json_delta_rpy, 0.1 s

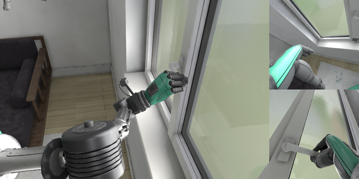R 567 -468 1316, 82 -57 -10, -8 -28 96, 0, tips 12 38 123, 18 45 123, 6 46 62, -11 44 56, -22 42 51. L 357 -39 1535, 0 0 -100, -100 0 0, 96, tips 15 12 123, 21 -106 124, 4 -106 125, -13 -107 122, -28 -104 102. Camera 10 -645 1704, 66 44 -61, 56 -83 1

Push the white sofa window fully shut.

{"right": {"position": {"x": 1.4, "y": 1.5, "z": -5.6}, "rotation": {"roll": 2.5, "pitch": -2.6, "yaw": 0.0}, "thumb": {"thumb_x": -1.4, "thumb_y": 0.6, "thumb_z": -0.6}, "index": {"index_x": 0.0, "index_y": 0.5, "index_z": 1.0}}, "left": {"position": {"x": 0.0, "y": -0.8, "z": 0.0}}}
